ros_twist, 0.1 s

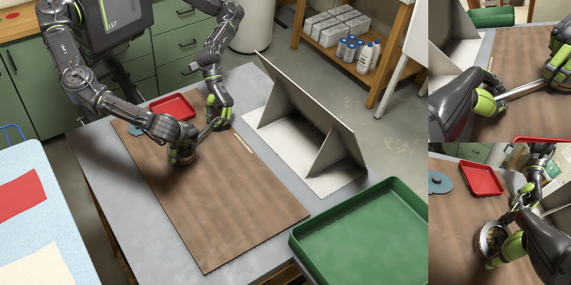R 573 -175 49, 0 0 -100, -37 93 0, 90, tips 15 -6 125, 24 98 126, 6 98 125, -10 43 56, -22 42 51. L 551 -9 30, 5 -50 -86, -99 -11 0, 16, tips 15 -32 124, 23 -62 125, 6 -64 125, -10 -43 56, -22 -42 51. Base. Camera 1243 -719 1001, -47 49 -73, 72 69 0

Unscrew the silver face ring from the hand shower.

right_twist: {linear: {x: 0.000, y: 0.000, z: 0.000}, angular: {x: 0.01, y: -0.05, z: -1.65}}
right_gripper: {position: 0.096}
right_thumb: {thumb_x: -0.002, thumb_y: -0.029, thumb_z: -0.002}
right_index: {index_x: 0.002, index_y: 0.036, index_z: -0.011}
right_middle: {middle_x: 0.000, middle_y: 0.063, middle_z: 0.000}
right_ring: {ring_x: 0.002, ring_y: -0.003, ring_z: 0.031}
right_little: {little_x: -0.004, little_y: -0.010, little_z: 0.010}
left_twist: {linear: {x: 0.000, y: 0.000, z: 0.000}, angular: {x: 0.00, y: 0.00, z: 0.00}}
left_gripper: {position: 0.001}
left_thumb: {thumb_x: 0.000, thumb_y: 0.000, thumb_z: 0.000}
left_index: {index_x: 0.000, index_y: 0.000, index_z: 0.000}
left_middle: {middle_x: 0.000, middle_y: 0.000, middle_z: 0.000}
left_ring: {ring_x: 0.000, ring_y: 0.000, ring_z: 0.000}
left_little: {little_x: 0.000, little_y: 0.000, little_z: 0.000}
cmd_vel: {linear: {x: 0.000, y: 0.000}, angular: {z: 0.00}}
